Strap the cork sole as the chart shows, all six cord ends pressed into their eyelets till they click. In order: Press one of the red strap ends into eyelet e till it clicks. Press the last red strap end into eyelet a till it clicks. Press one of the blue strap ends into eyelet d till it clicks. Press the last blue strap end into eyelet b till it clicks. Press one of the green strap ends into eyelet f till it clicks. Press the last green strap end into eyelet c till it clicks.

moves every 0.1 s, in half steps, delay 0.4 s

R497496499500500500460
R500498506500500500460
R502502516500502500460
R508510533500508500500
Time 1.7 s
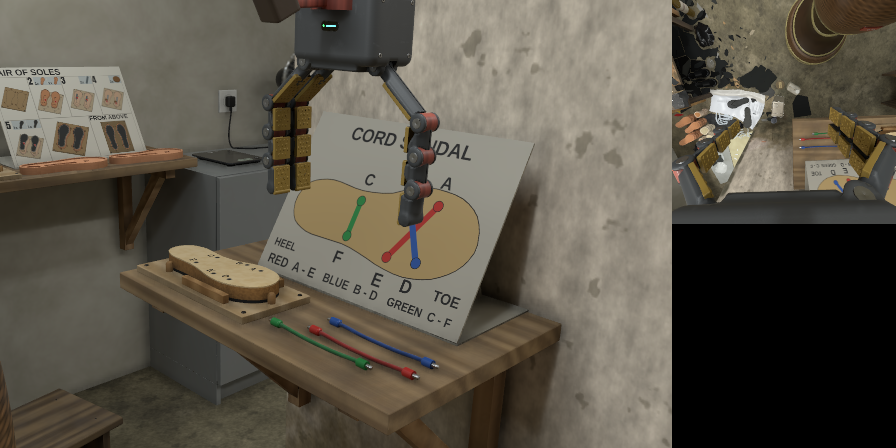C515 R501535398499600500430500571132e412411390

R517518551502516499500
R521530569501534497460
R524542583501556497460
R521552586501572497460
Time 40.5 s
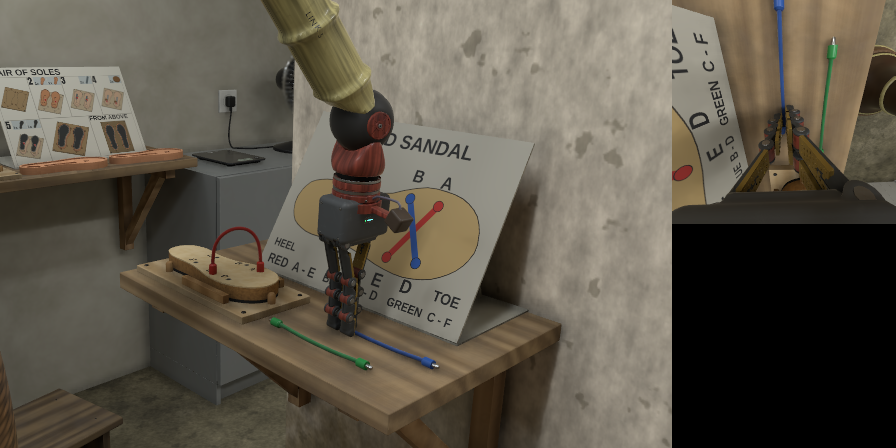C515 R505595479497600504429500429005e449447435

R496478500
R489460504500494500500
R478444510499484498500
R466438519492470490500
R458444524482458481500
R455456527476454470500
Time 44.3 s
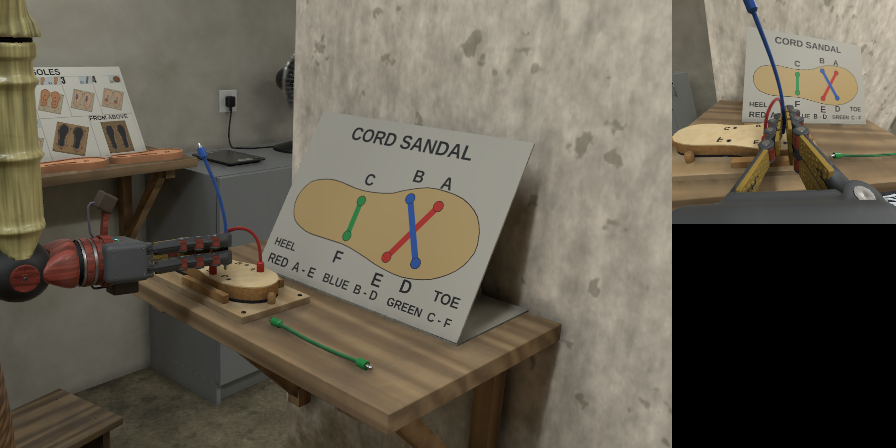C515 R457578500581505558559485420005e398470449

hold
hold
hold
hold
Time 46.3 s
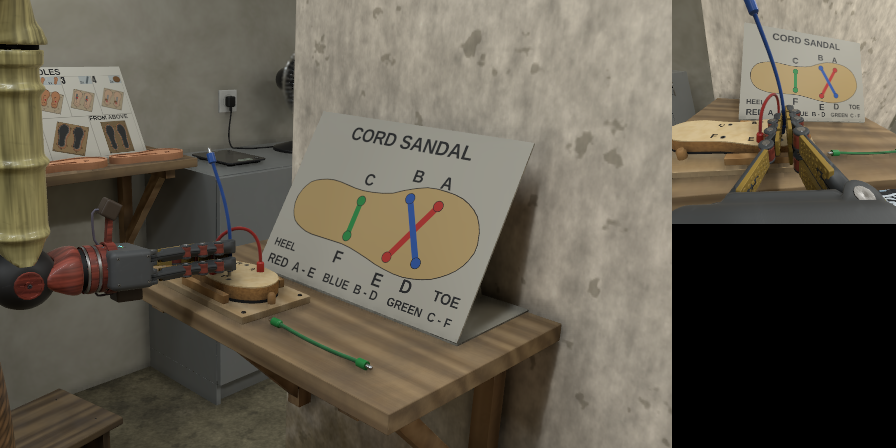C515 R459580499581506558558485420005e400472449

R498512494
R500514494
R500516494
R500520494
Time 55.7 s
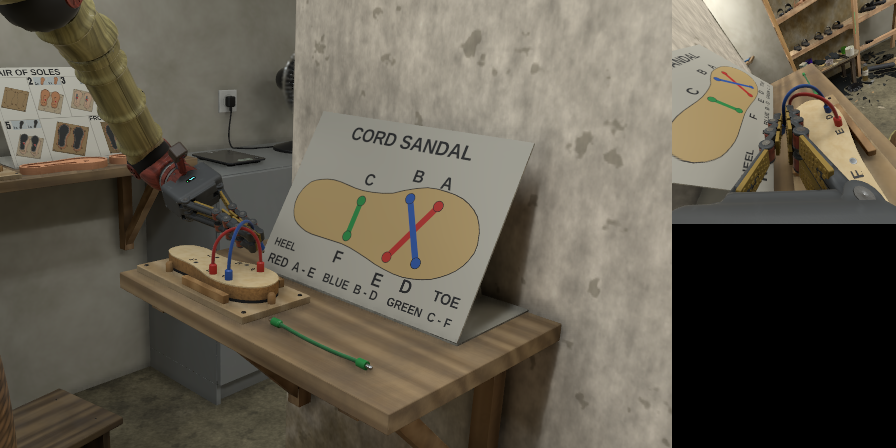C515 R467578520571531437430536438004e401487485

R499496496
hold
hold
hold
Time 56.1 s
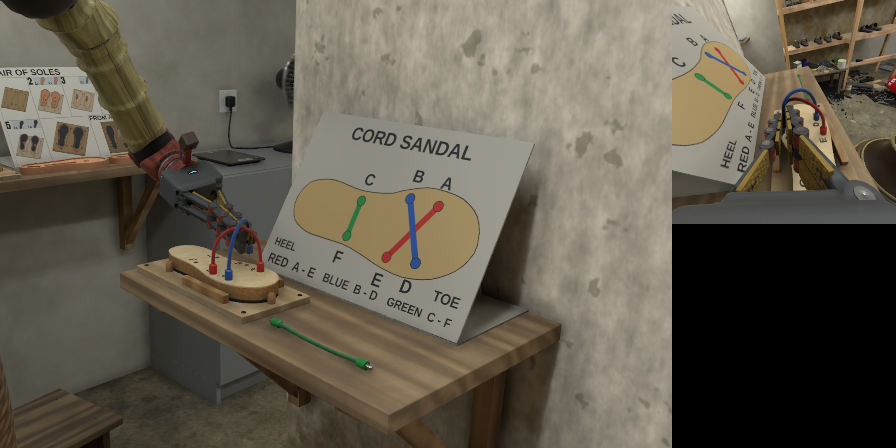C515 R465578519566538435427512432004e402483484

hold
hold
R502496495
hold
hold
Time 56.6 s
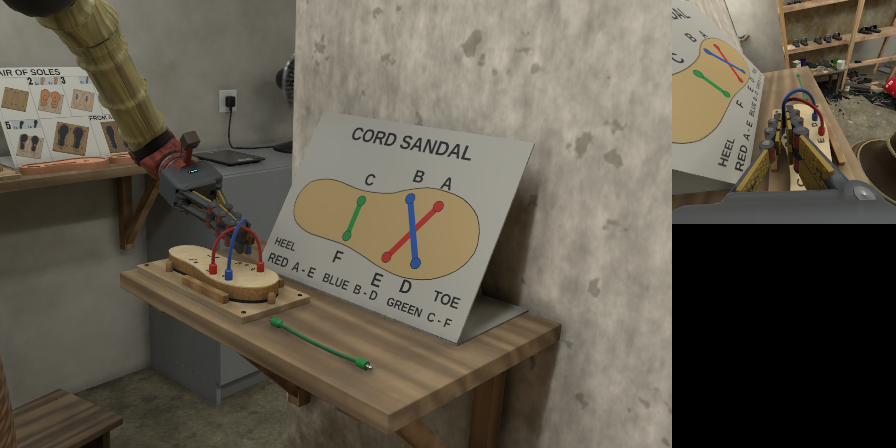C515 R464578519566538435427510432004e402483484

R499496496
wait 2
R500498496
R500500494499500498500
R500500494501502497500
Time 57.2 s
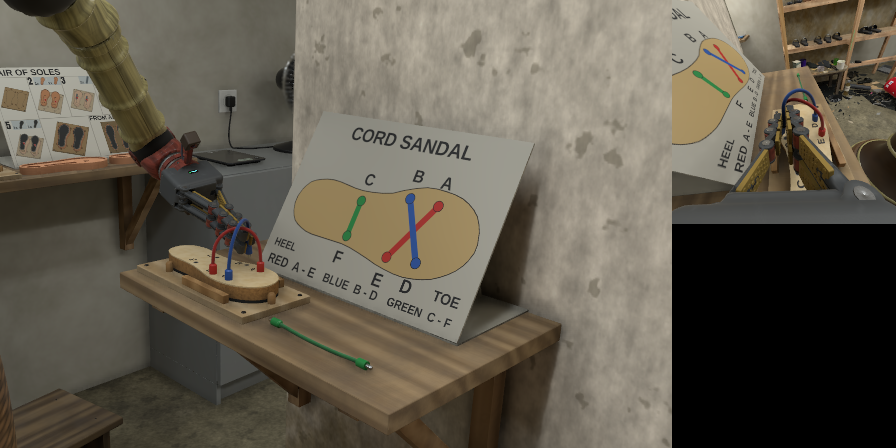C515 R465578519566538435427510432004e402483484

hold
R499498496
R498498494499500498500
hold
hold
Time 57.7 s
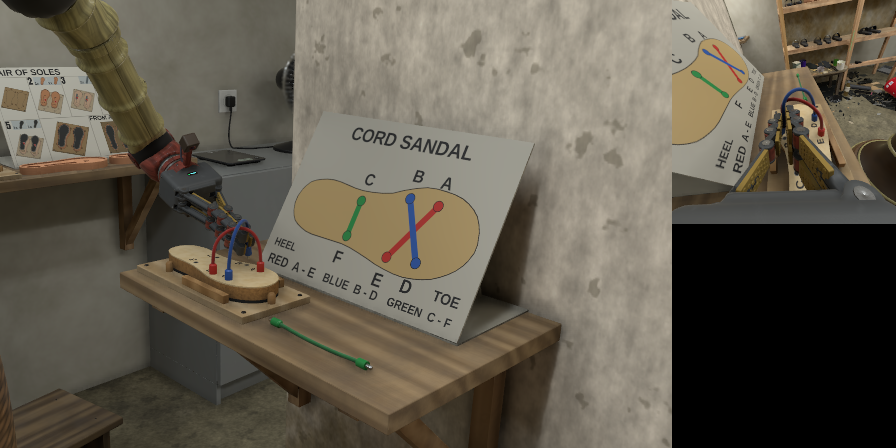C515 R464579518566537435427511432004e402483484

R501496497
hold
hold
R499498496496500501500
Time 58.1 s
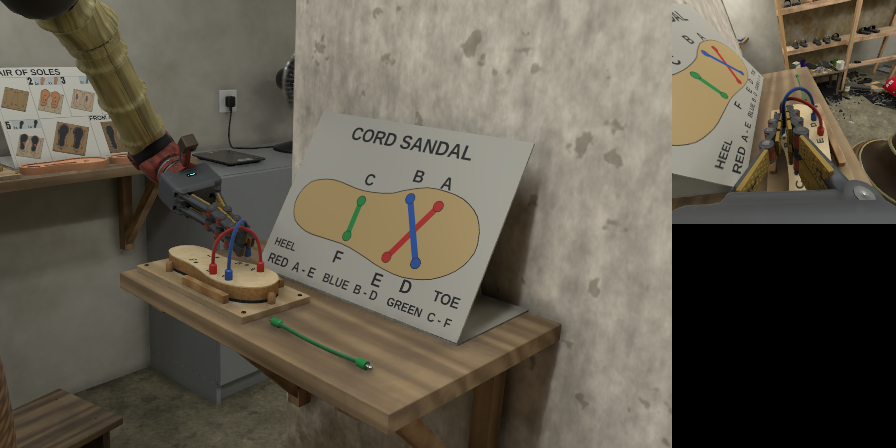C515 R464579518566537435427512433004e402484484

R499500496487500505500
R497502497484500504500
R499504496488500502500
R499502496
R501502497
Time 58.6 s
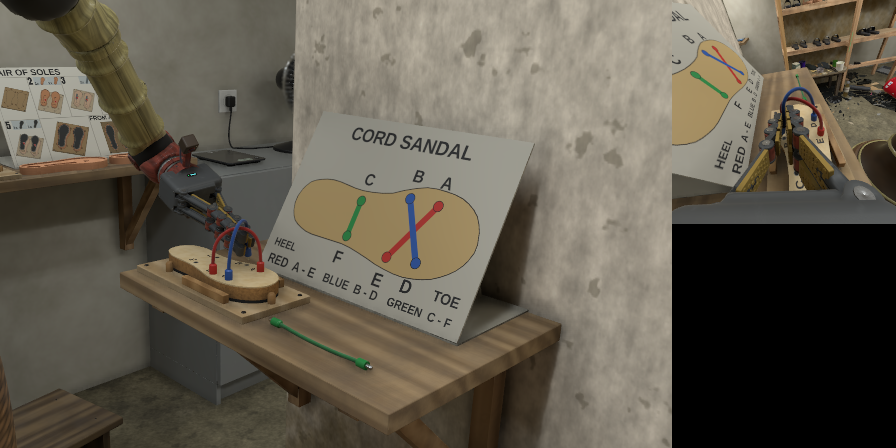C515 R464579518566536434427510432004e402484484

R501504497496500501500
R500506500489500504500
R501508502484500504500
R499510503486500503500
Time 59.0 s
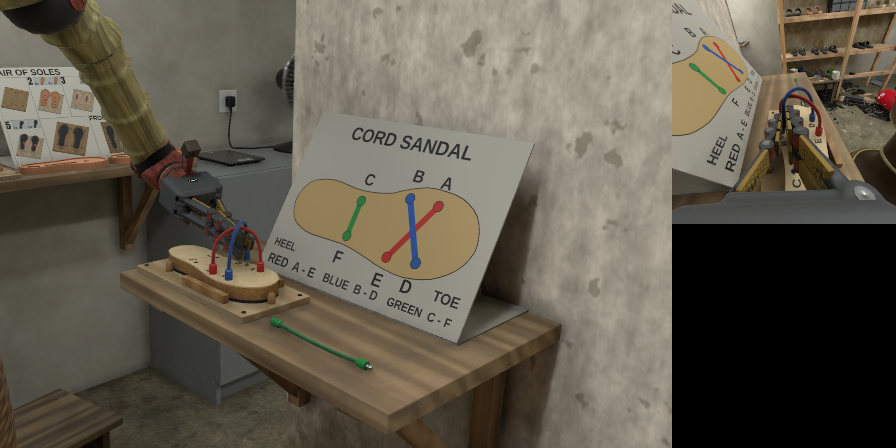C515 R464580518565532432427504432004e402488486

R500512500489498504500
R499514498493498505500
R499518496
R499520496
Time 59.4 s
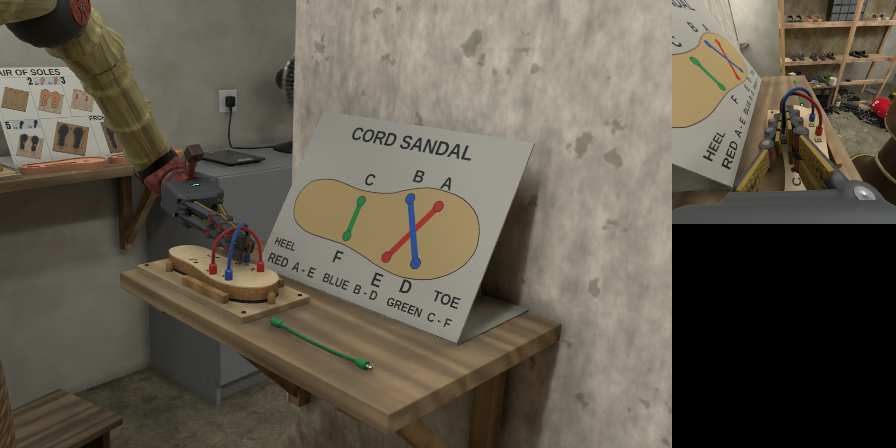C515 R464581519565528429427497432005e402492488

hold
hold
hold
R500504494501500502500
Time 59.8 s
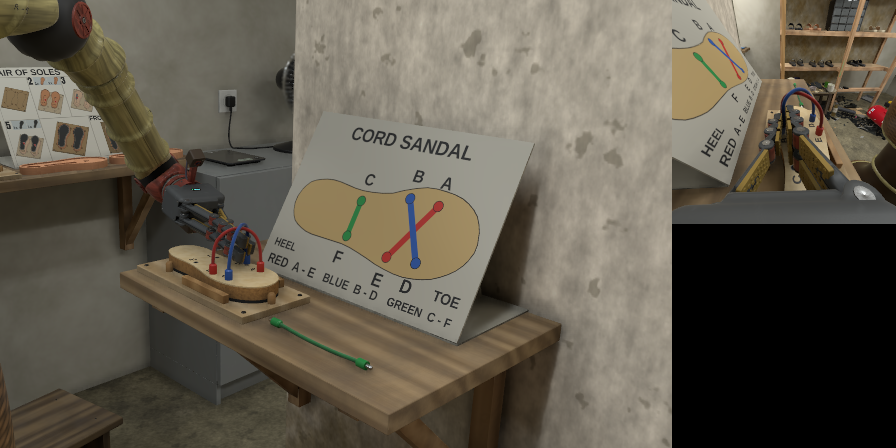C515 R464582519565525428427494432004e403497490

R500498496500500500510
R503496497500500500508
R504496499
R504496499
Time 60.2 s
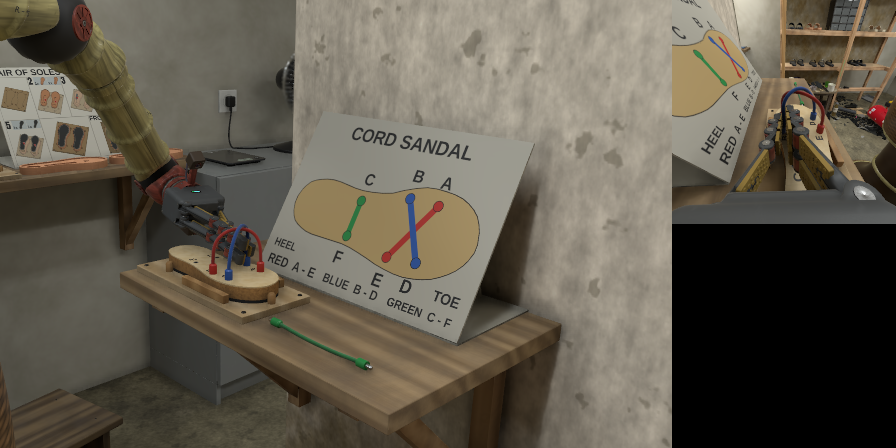C515 R464583519565525428427494432004e403498490

R502496499
R493494505
R483488513
R471476526503500501500
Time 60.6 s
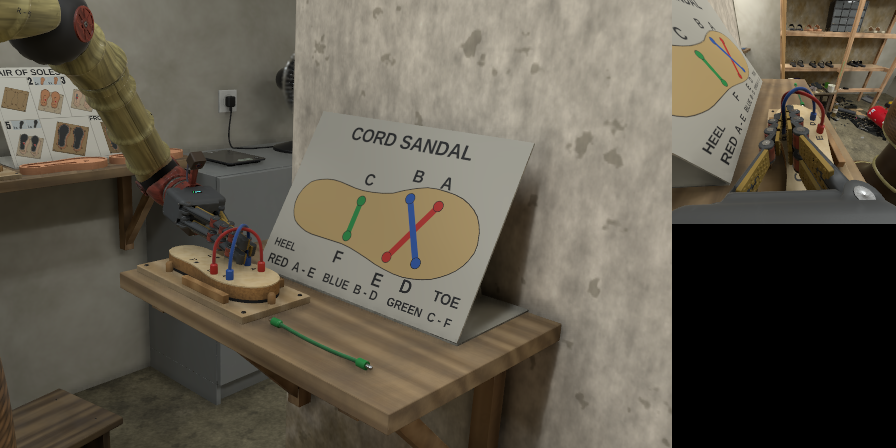C515 R465583520565524428427494432006e403498490

R466460534506500504500
R470434528512502510500
R482418515521502518500
R497412492528502524500
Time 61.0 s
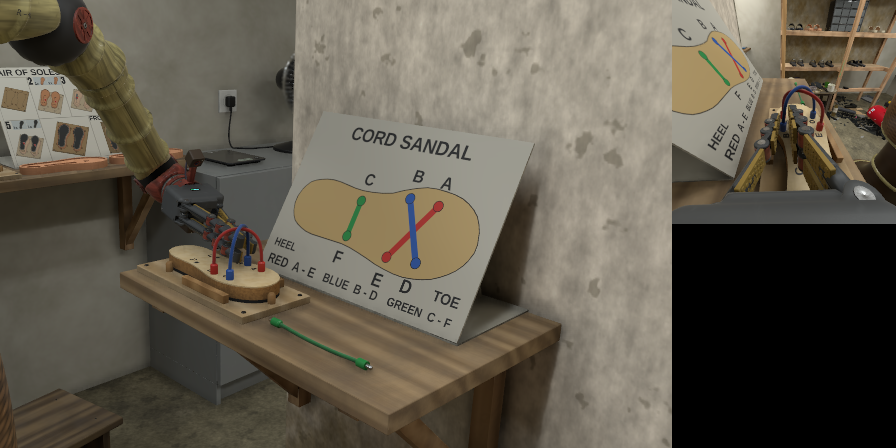C515 R463582522565525428427494432014e402498490

R510420475531502527500
R521438458532502529500
R526454450533502531500
R529470440533502531500
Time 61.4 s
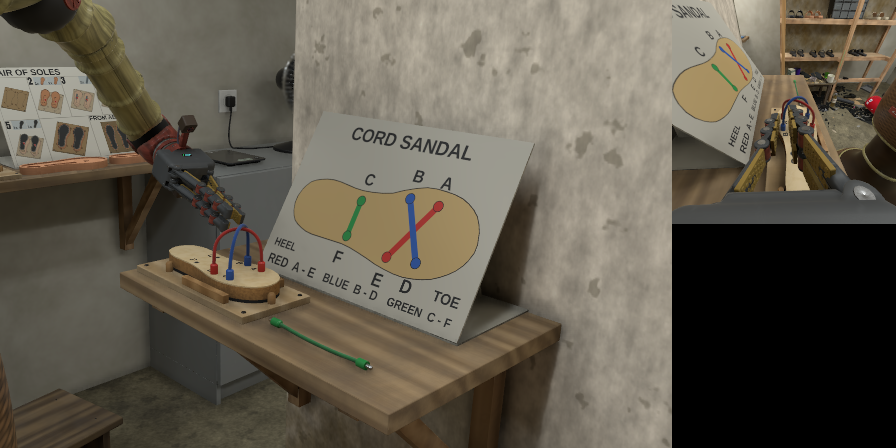C515 R458570528562537431427495432014e399488489

R531478440533502531500
R532488437533500531500
R533496439534500530516
R533504439534500530500
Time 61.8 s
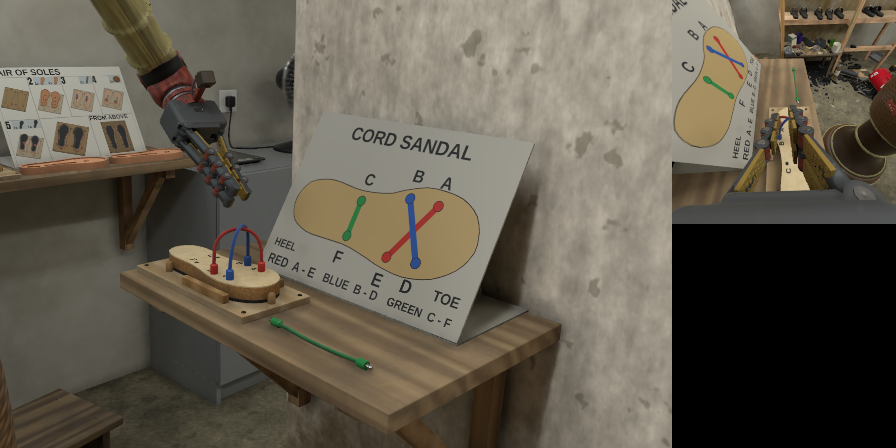C515 R462559519552563442428496431014e403461475

R533512439535500532500
R531520440533500533500
R531528440533500531500
R531538440533500531500
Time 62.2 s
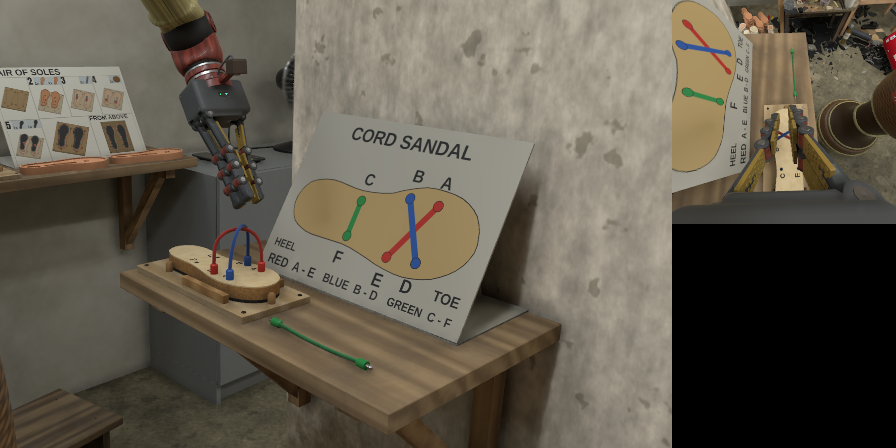C515 R468558507537584460429498430014e408443456

R533546439532500529500
R533554439529498528500
R532564437526498525500
R530568442519498517500
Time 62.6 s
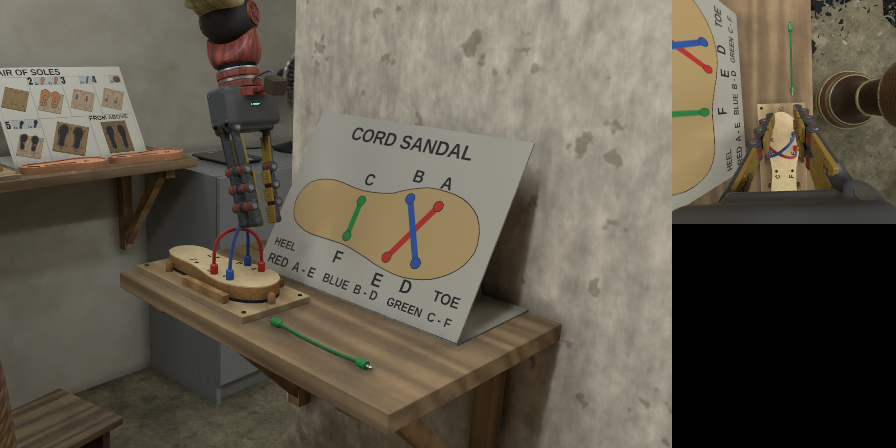C515 R475563495517597481429499430030e415434439

R526568448510500509500
R516560462504500505500
R510550475
R504534488
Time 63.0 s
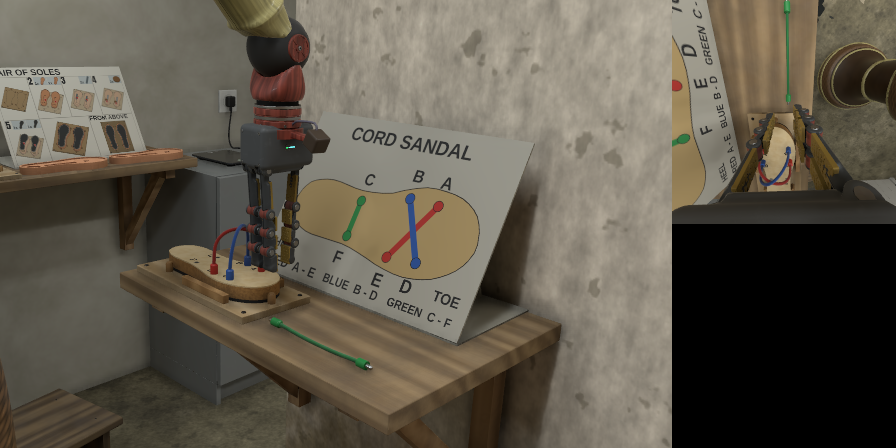C515 R481575484499600501430500429030e424434430

R502522493
Re495520498
Re492516496
hold
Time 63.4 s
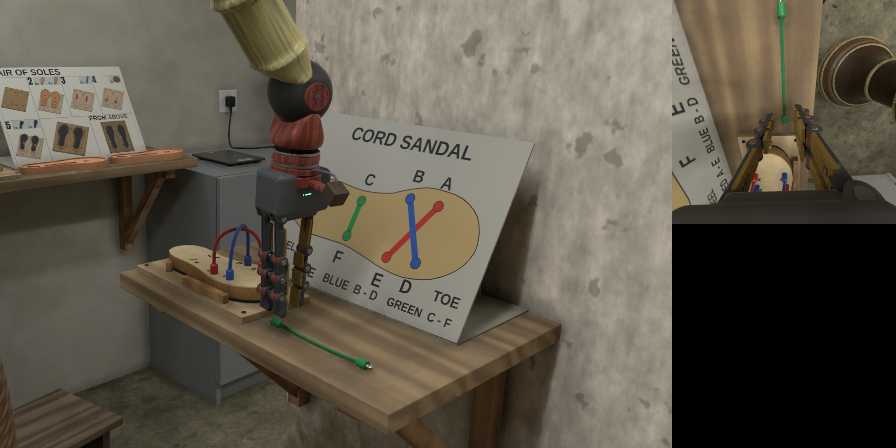C515 R484587477495600504430499429030e432440429

hold
R499498498
hold
hold
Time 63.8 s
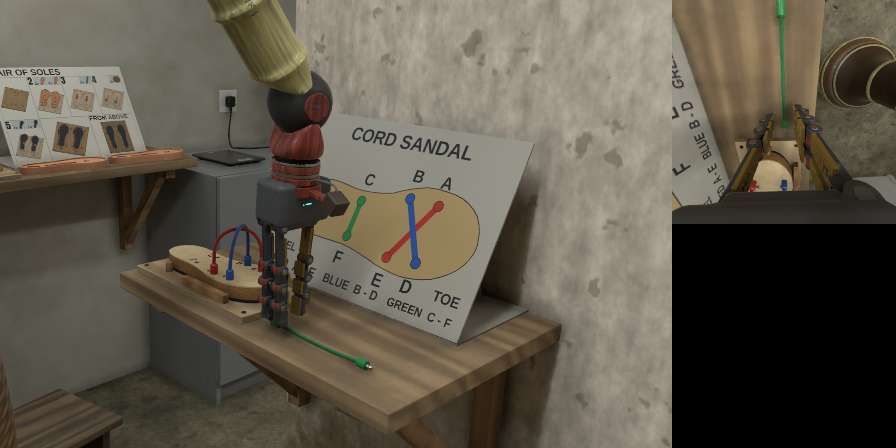C515 R485589477496600504430500429030e432442429

R497498499
hold
hold
hold
R501498497502500499492
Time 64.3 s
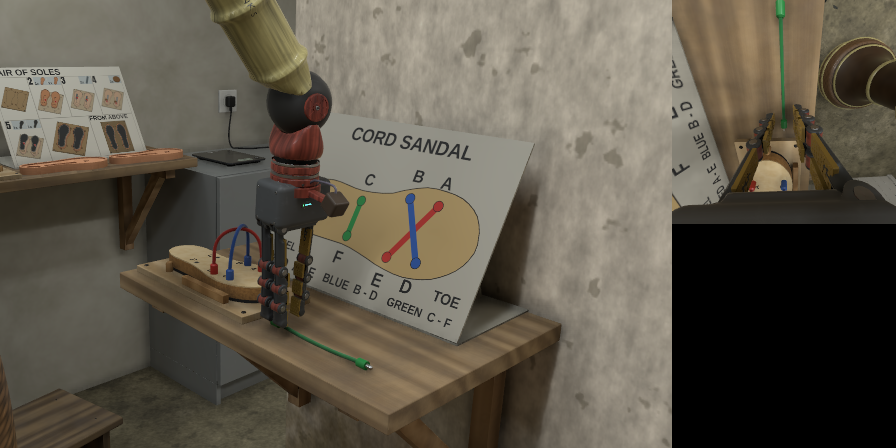C515 R485590477496600504430500429030e432442429

R501502497
R499506496499500498500
R499508496499500498500
R499508498
R499508498
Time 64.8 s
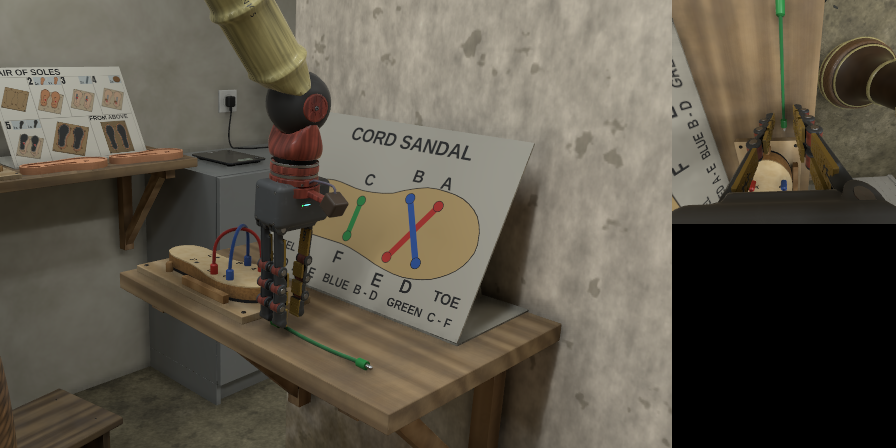C515 R484590477496600504430500429030e432442429

R499508498
R499506498
R499504498
R499502498
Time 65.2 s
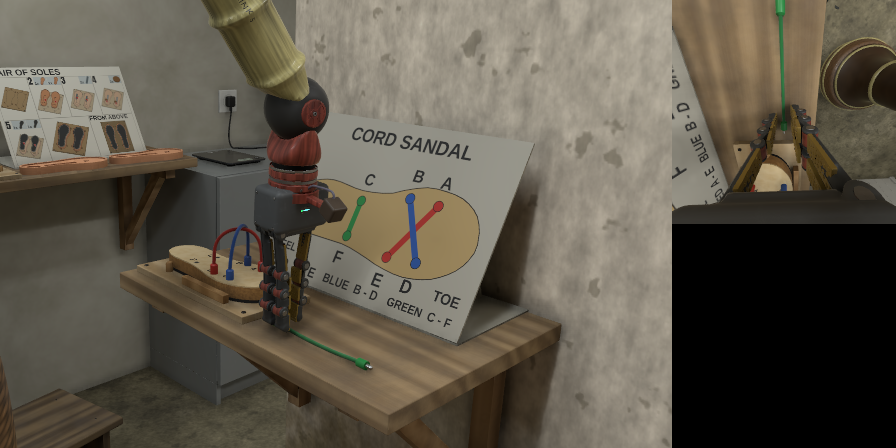C515 R485592477497600504430500429022e433443429

R499502496
R499502498
R499502498
R499496498
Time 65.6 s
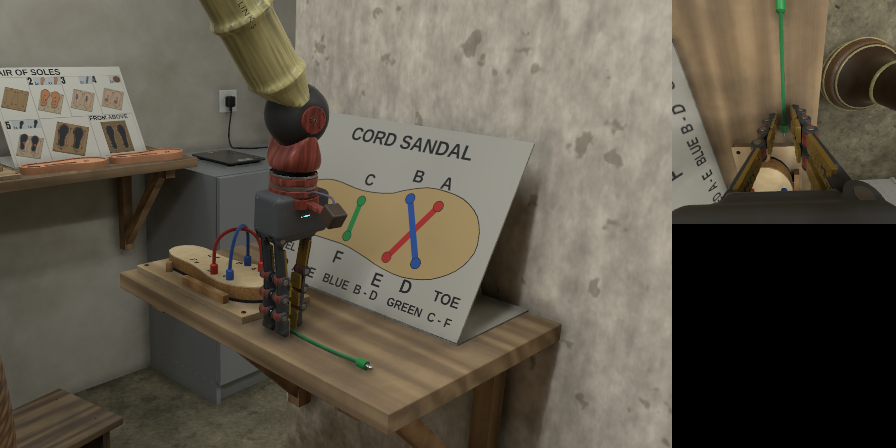C515 R485594477497600504430500429022e433444430

hold
hold
hold
hold
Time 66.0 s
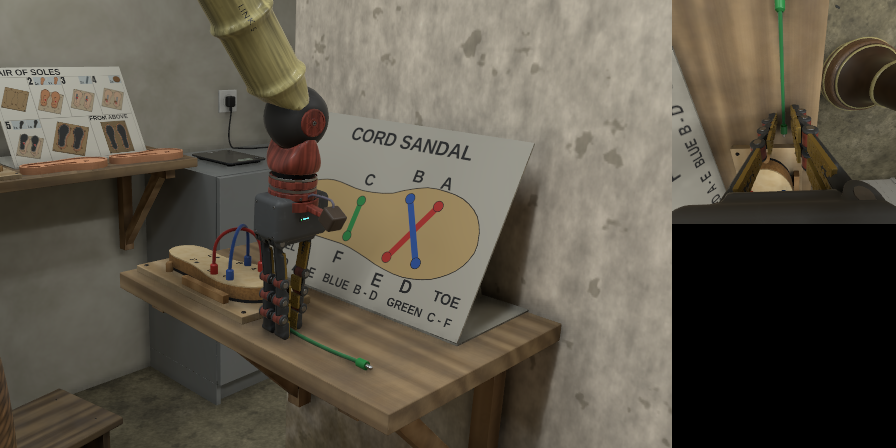C515 R485594477497600504430500429022e434445430

hold
R499498498500500500478
hold
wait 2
R499498498
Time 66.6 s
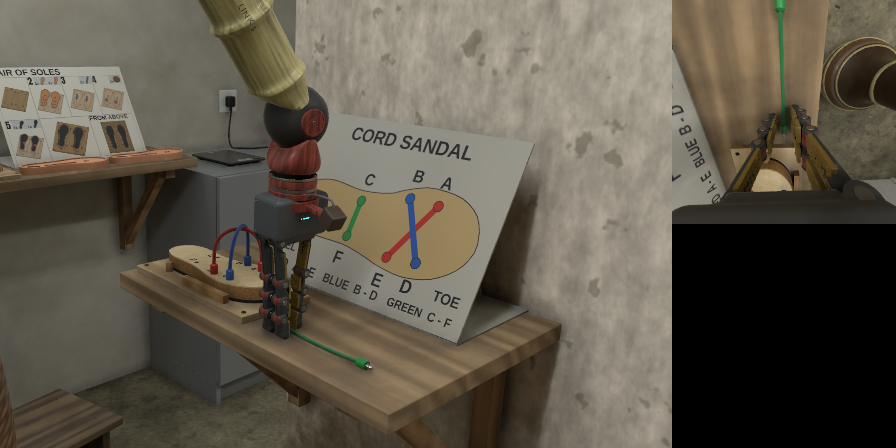C515 R485594477497600504430500429022e434445430

hold
hold
hold
hold
hold
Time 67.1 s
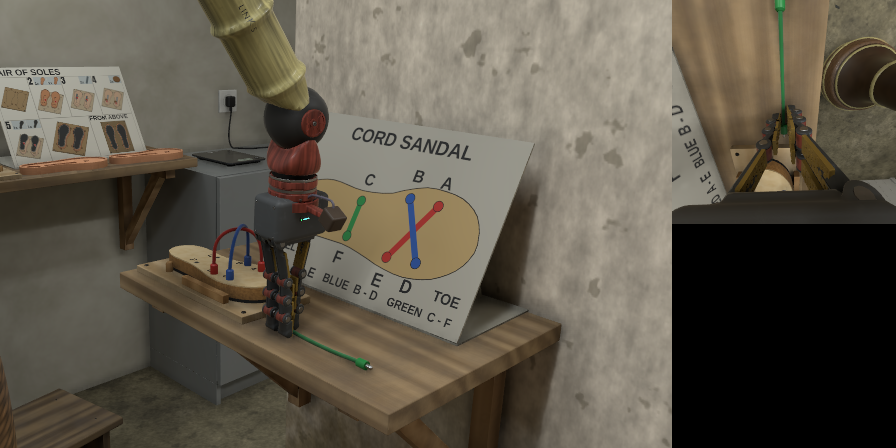C515 R485595477497600504430500429007e434445430

hold
hold
hold
R499488498
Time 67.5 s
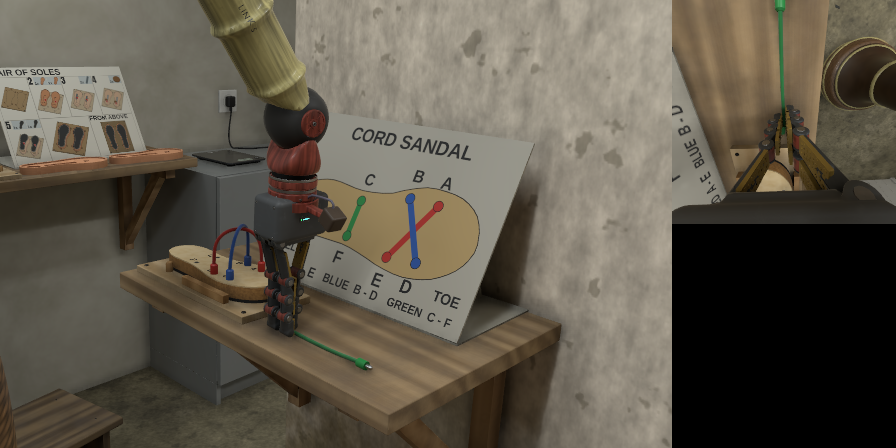C515 R485595477497600504430500429005e434445430

R497476499
R490456502496496495500
R479444506490492491500
R466440512481488483500
R453446517473484478500
R448458521468480471500
R448468521467478467500
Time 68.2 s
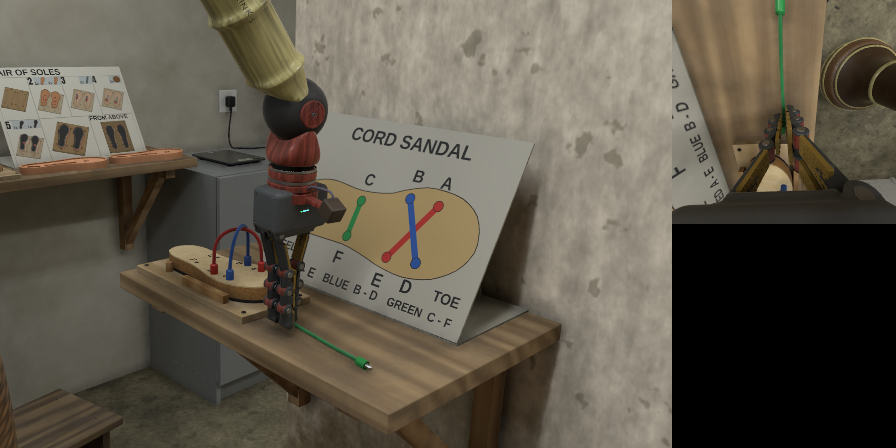C515 R484591477498600503430501428005e431442429

R450478520469478467500
R452480520470478464500
R452484520472478464500
R454484521474478463500
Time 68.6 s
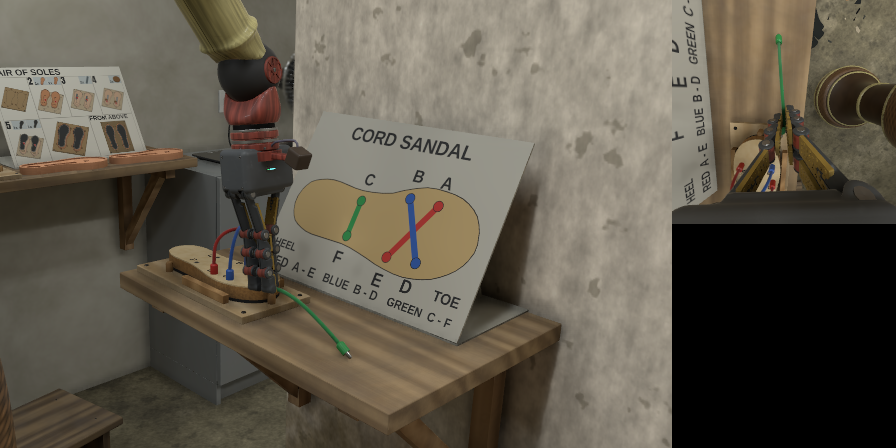C515 R476580480513598488438498421005e419437432

R456486525475478462500
R458488524477480461500
R459488528477480460500
R460488532479482459500
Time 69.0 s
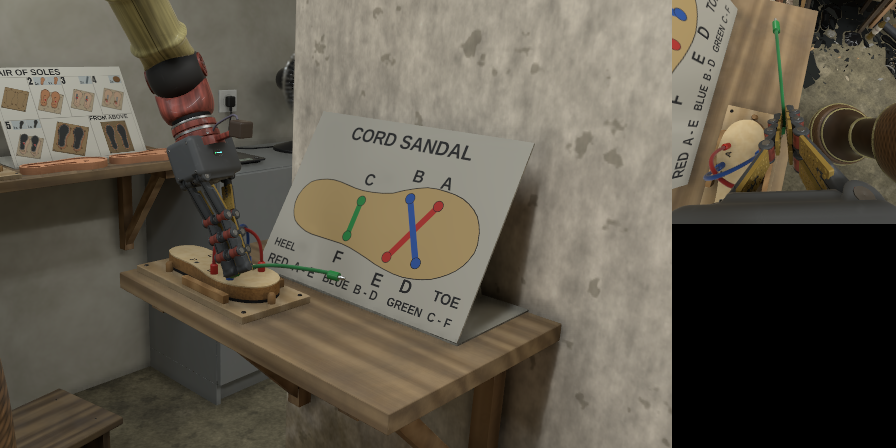C515 R466576485539587471450494414005e408438440

R462490535479484459500
R465490538480486458500
R468490541480488456500
R470490547482490456500
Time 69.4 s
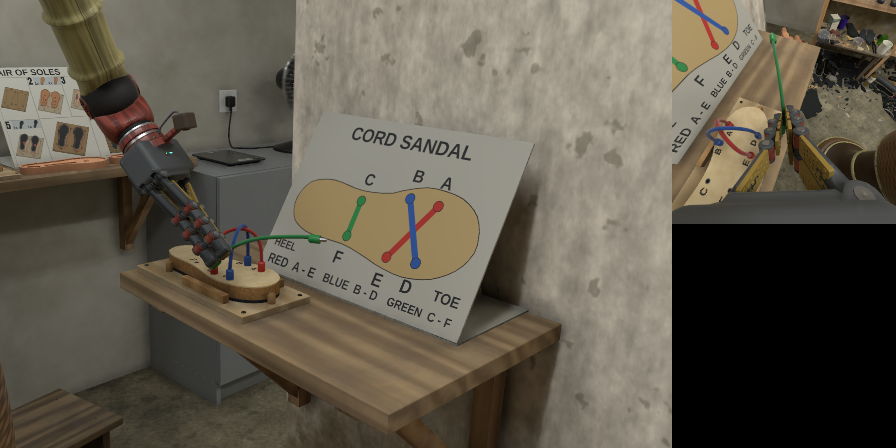C515 R458574491564568465461490408005e397445450

R473492555482492456500
R475494560482492458500
R477502566485494465500
R478510568490496474500
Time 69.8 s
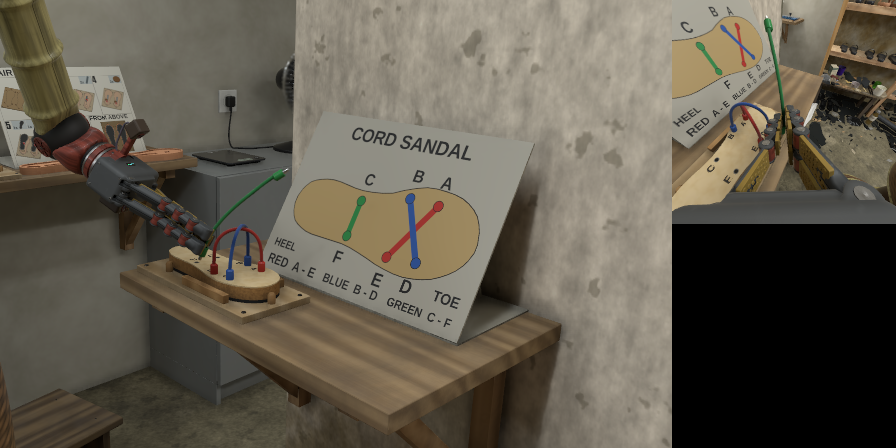C515 R451572499584541465467487406005e387457462

R485522552494498485500
R492534535
R499532515
R501522502
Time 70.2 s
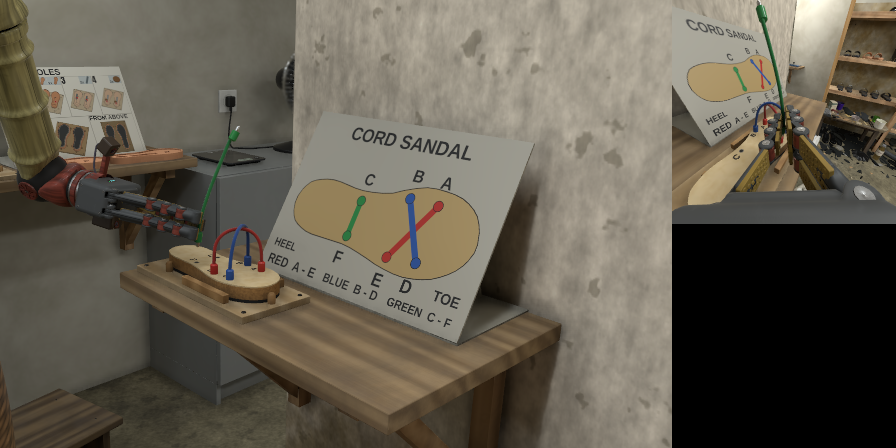C515 R445571512593512466468485406005e381476475

R501510497
hold
hold
hold
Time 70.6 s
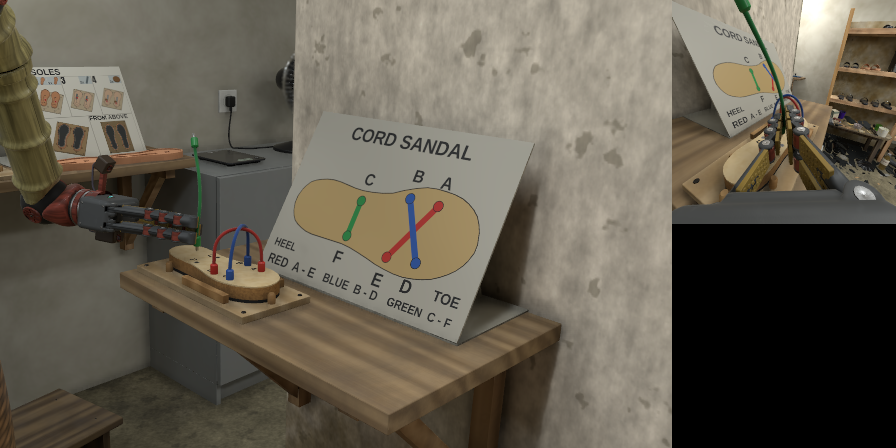C515 R443577521594505467468485407005e379488482

hold
R500496496
R502494495
hold
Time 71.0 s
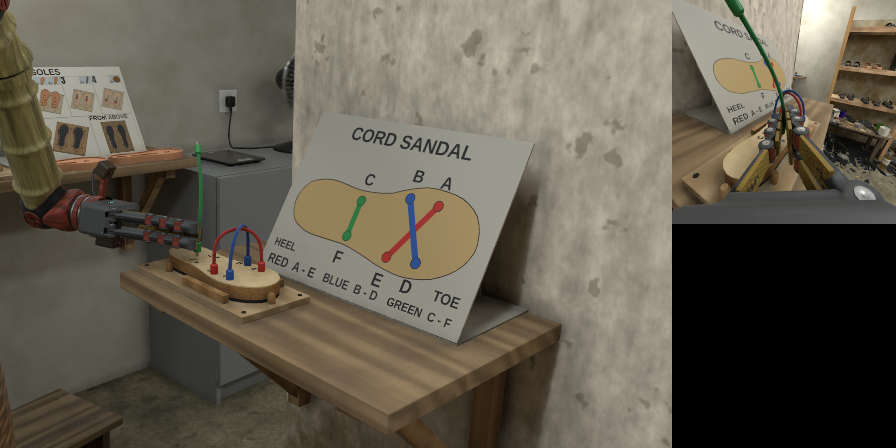C515 R443579521594505467468485407005e379489482

hold
hold
hold
hold
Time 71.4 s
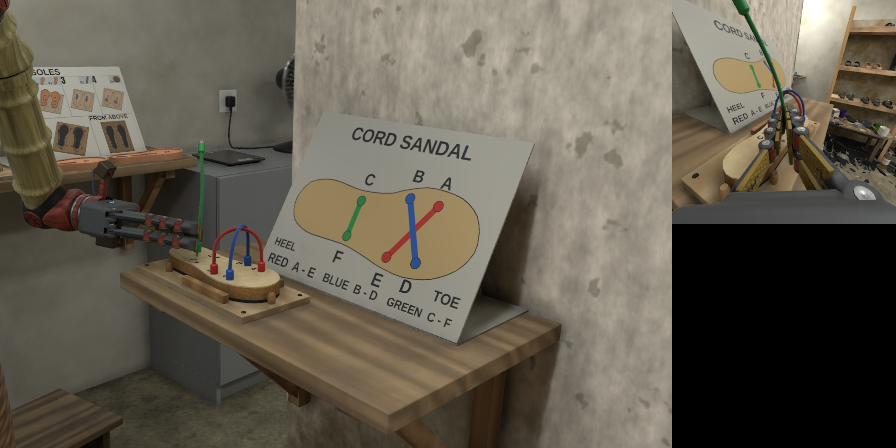C515 R443579521594505467468484407005e379489482

hold
hold
hold
hold
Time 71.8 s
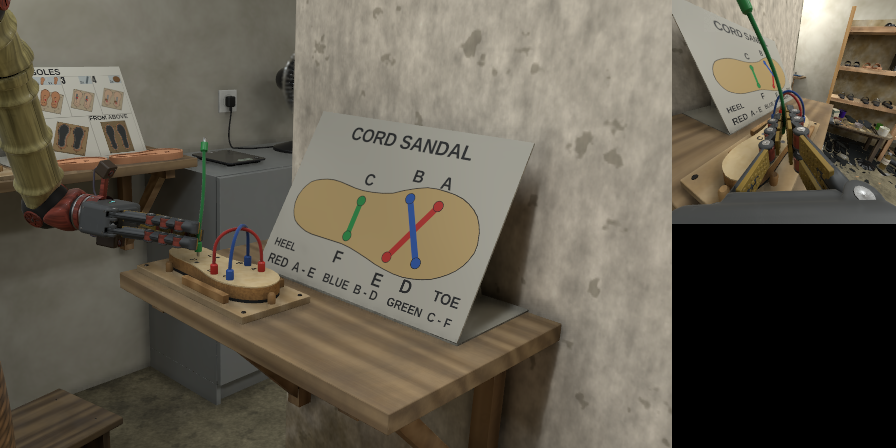C515 R443579521594505467468484407005e379489482

hold
hold
hold
hold
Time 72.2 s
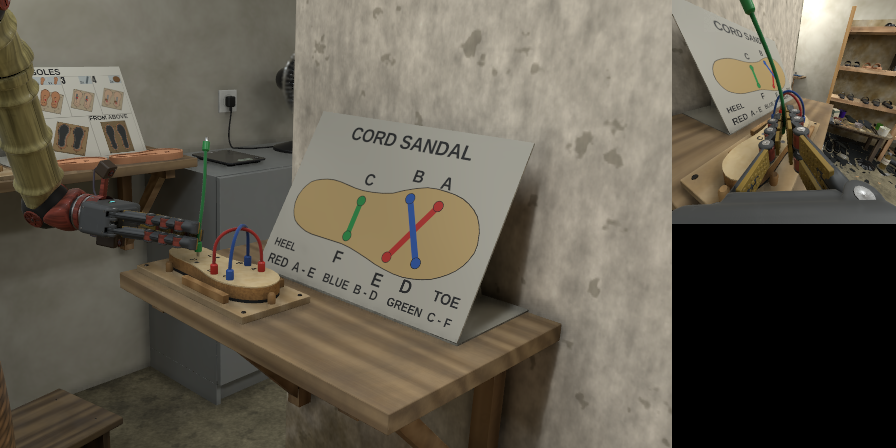C515 R443579521594505467468484407005e379489482

hold
hold
hold
hold
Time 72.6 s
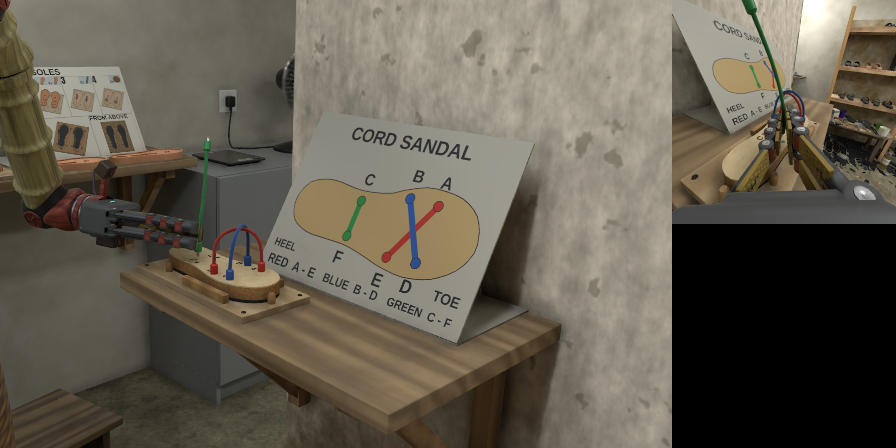C515 R443579521594505467468484407005e379489482

hold
hold
hold
hold
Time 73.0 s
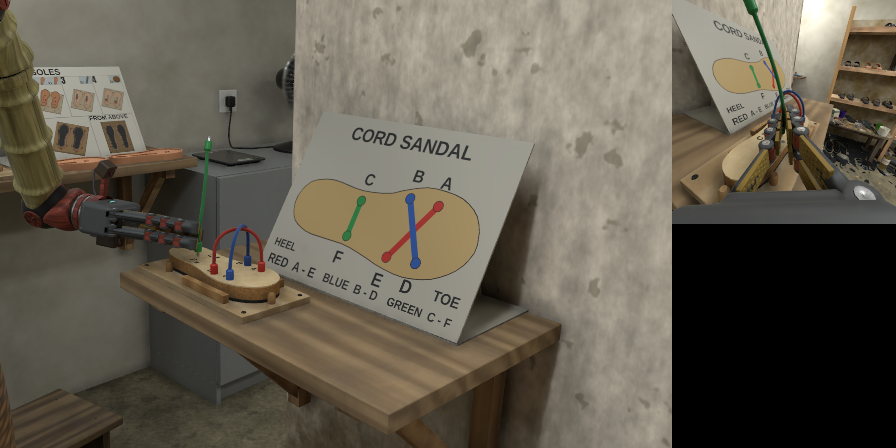C515 R443579521594505467468484407005e379489482

R498500494
R497502491
R497504491
R500504494
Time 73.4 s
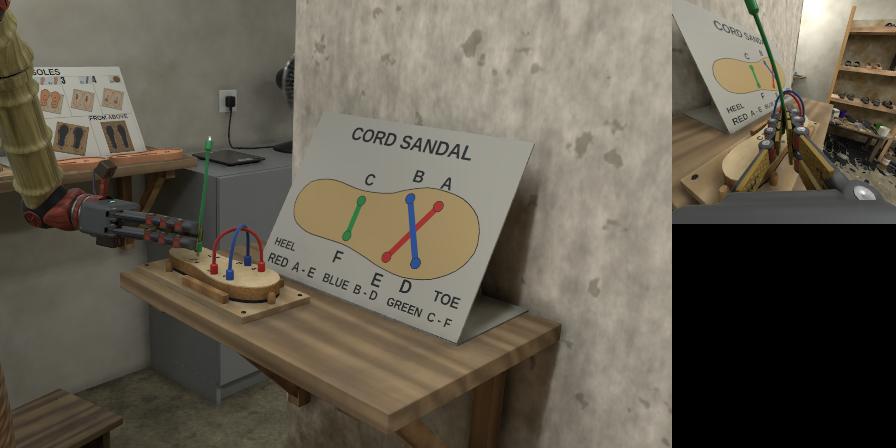C515 R443579521594505467468484407005e379489482

R501504497
R501506497
R500506496
R500508494
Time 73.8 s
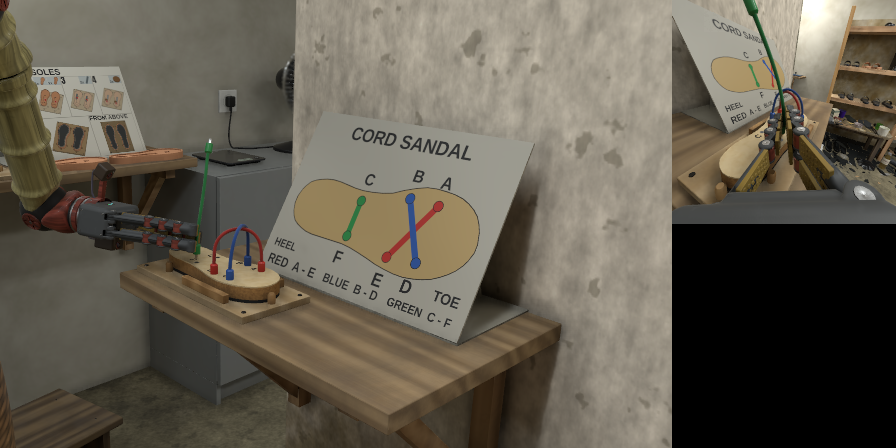C515 R443580520594505467468485407005e379489482

R500510496
R500512496
R500514496
R500518496
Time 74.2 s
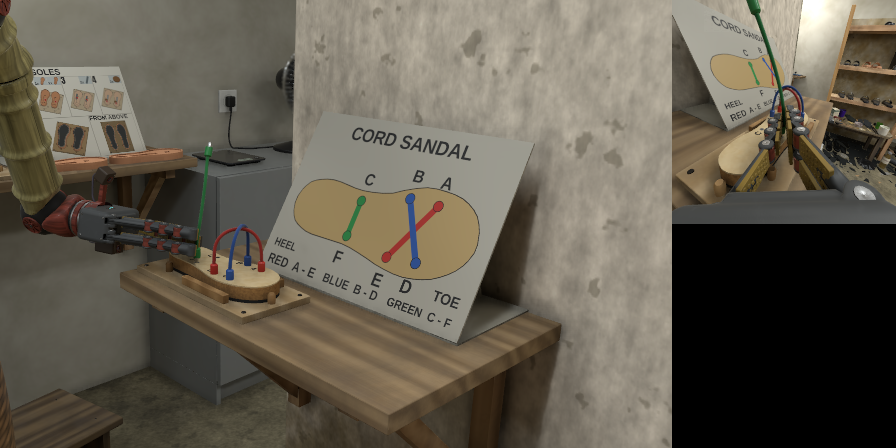C515 R443581520594505467468485407005e379491482

R500518494
hold
hold
R500502496501500502500
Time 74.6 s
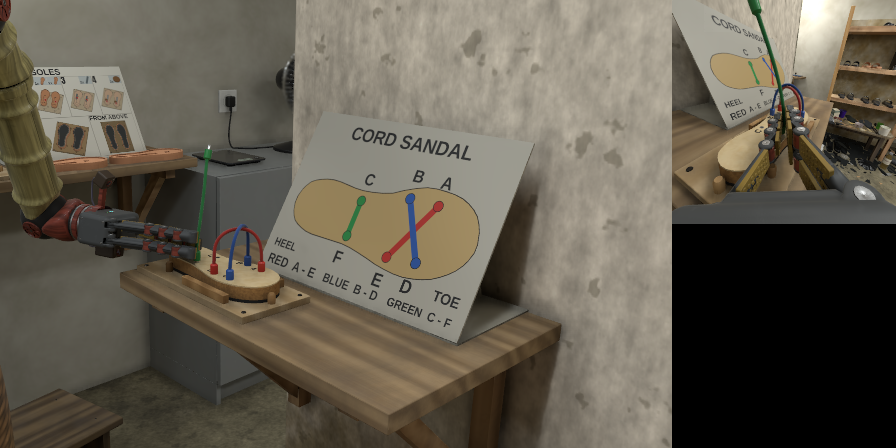C515 R443583520594504467468485407005e379493483

R501496497500500500510
R502494499500500500508
R503494501
R503496501
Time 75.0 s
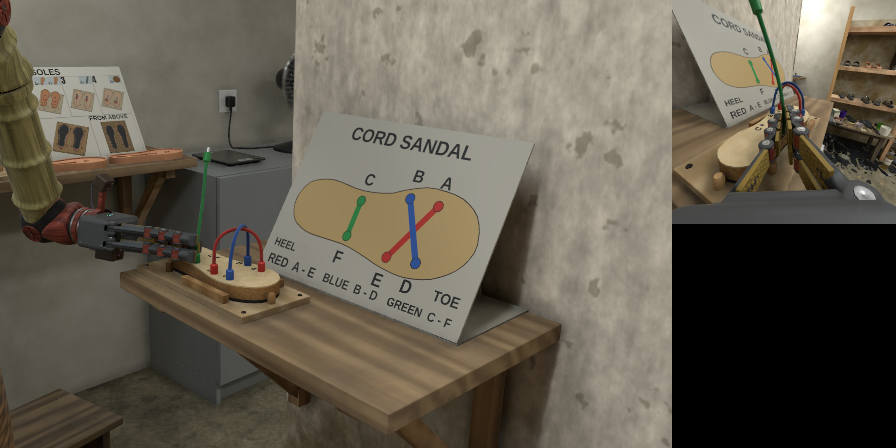C515 R443584520594503467468485407005e379494483

R499496498
R491492499
R482484502504500499500
R474472503518500496500
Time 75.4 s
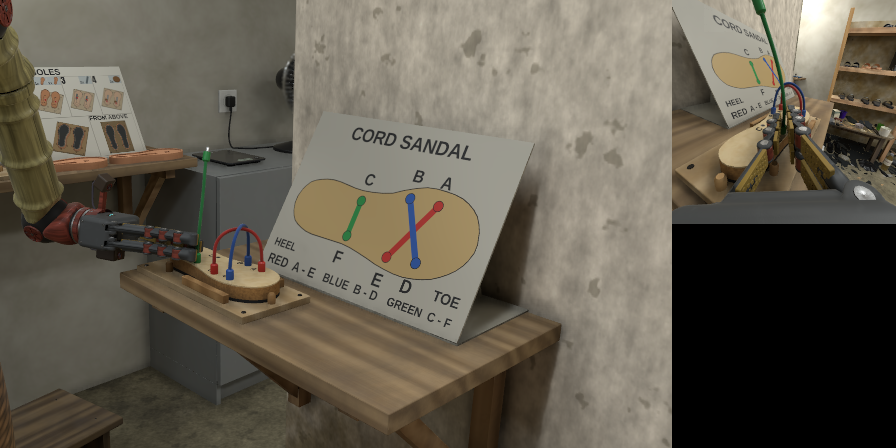C515 R443583521594503467468485407011e379494483

R470462500534502489500
R475458494555502482500
R482460492572504476500
R489466487583504472500
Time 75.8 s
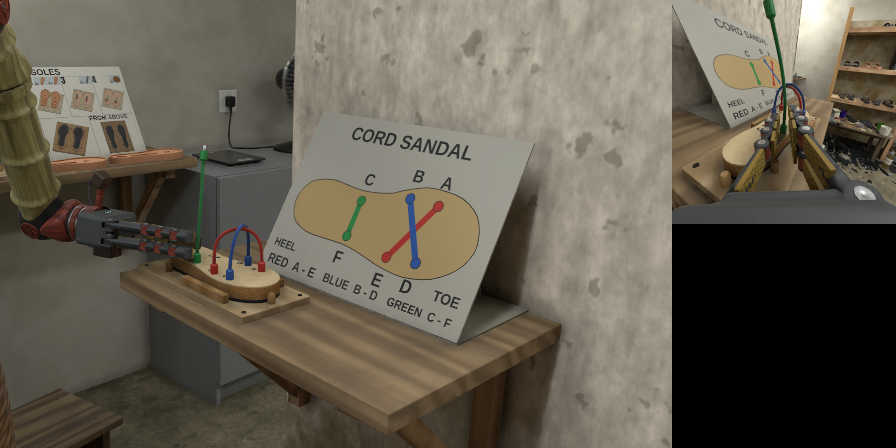C515 R441582522594503467468487406014e378494483

R491470488587504470500
R491476488586504468500
R492478490584504469500
R492482490584502469500
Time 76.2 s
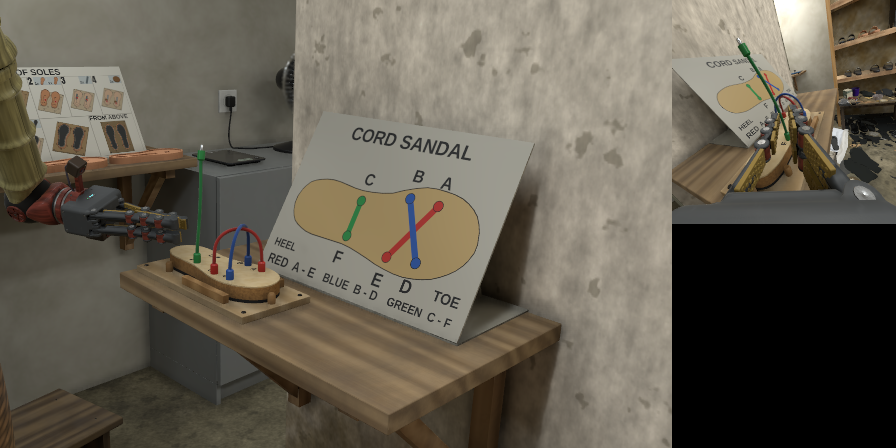C515 R436575521594504467468530410014e375488480

R493484492586502468500
R493486494586502468500
R497486497586502466526
R497488499586500466500
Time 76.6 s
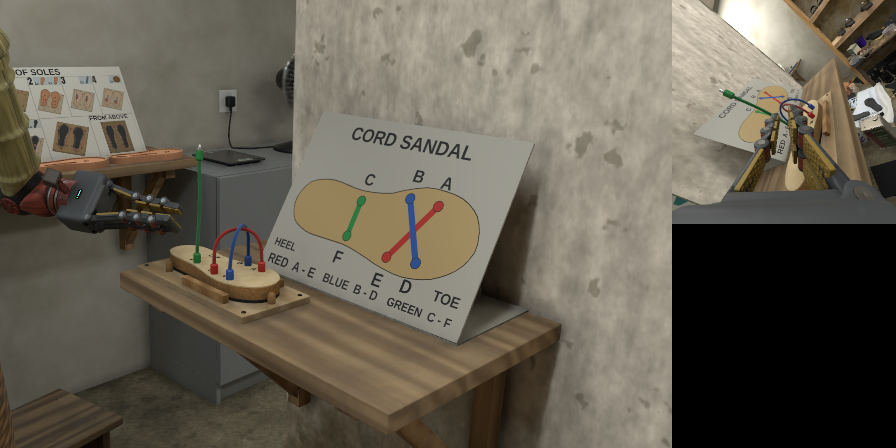C515 R435571519594502467479581445014e374486477

R498488501586500466500
R498484505586498466500
R498484505586498466500
R496482508584496467500
